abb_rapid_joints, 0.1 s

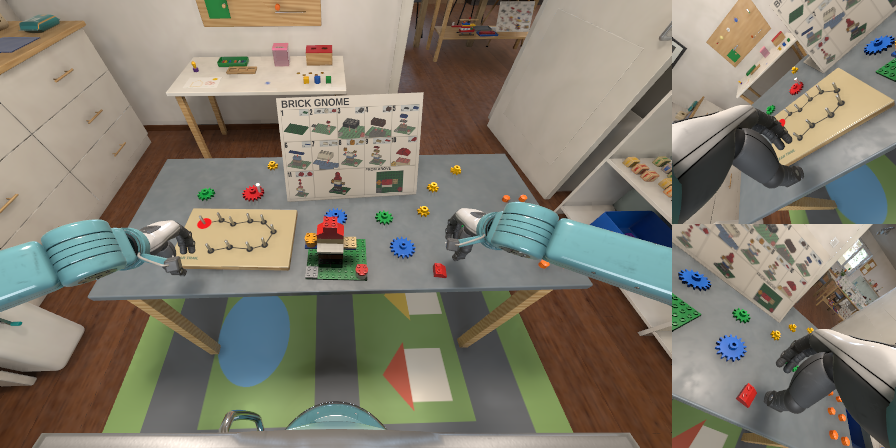R joints 55 60 -72 117 28 -68 73, 477 -271 125, 0 0 -100, 99 -13 0, 40, tips 15 19 124, 24 74 126, 7 75 125. L joints 40 73 -58 127 29 -65 71, 429 320 143, 0 0 -100, -99 -14 0, 38, tips 15 -20 125, 24 -73 125, 7 -73 125. Torso joints 321. Base. Head 0 52. Camera 139 0 630, 62 0 -78, 0 -100 0
T_ROB_R: MoveAbsJ [54.8,59.6,-72.3,117.4,28.0,-68.4,72.7], vmax, fine, tool0;
T_ROB_R: g_MoveTo 40.1;
T_ROB_R: Set_thumb [15.2,19.2,124.3];
T_ROB_R: Set_index [24.0,73.9,125.6];
T_ROB_R: Set_middle [6.9,74.7,124.9];
T_ROB_L: MoveAbsJ [39.9,72.7,-58.0,127.5,29.0,-65.3,71.2], vmax, fine, tool0;
T_ROB_L: g_MoveTo 37.8;
T_ROB_L: Set_thumb [15.4,-20.2,124.6];
T_ROB_L: Set_index [24.3,-72.7,125.3];
T_ROB_L: Set_middle [6.6,-73.2,125.1];
Set_torso [320.7];
Set_base [0.0,0.0,0.0];
Set_head [0.0,51.6];

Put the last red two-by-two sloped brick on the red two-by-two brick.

T_ROB_R: MoveAbsJ [49.4,56.3,-73.8,110.8,20.9,-62.9,75.2], vmax, fine, tool0;
T_ROB_R: Set_thumb [15.4,19.3,124.3];
T_ROB_R: Set_middle [6.8,74.5,124.8];
T_ROB_L: MoveAbsJ [40.0,72.6,-58.0,127.5,28.9,-65.4,71.2], vmax, fine, tool0;
T_ROB_L: g_MoveTo 37.9;
T_ROB_L: Set_thumb [15.4,-19.6,124.6];
T_ROB_L: Set_index [24.2,-72.4,125.3];
T_ROB_L: Set_middle [6.6,-73.3,125.0];
Set_base [0.2,0.0,0.0];
